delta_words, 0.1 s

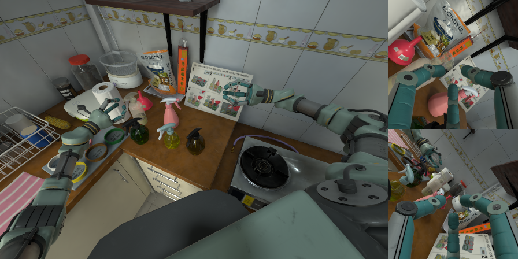R 139 373 537, -99 -1 16, 15 -37 92, 26, tips 0 -21 147, 18 10 146, -18 11 146. L -362 454 554, 38 0 93, 3 -100 -1, 29, tips 0 23 146, 20 -11 146, -20 -12 146. Base. Head -22 49. Camera 673, 0 75 66, 100 0 0

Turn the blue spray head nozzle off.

R right 0 close 1t500500500i500500500m500500500 L right 12 up 12 near 16 tipnear 7 cw 3 tipright 15 open 1t500500500i500500500m500500500 B500500500
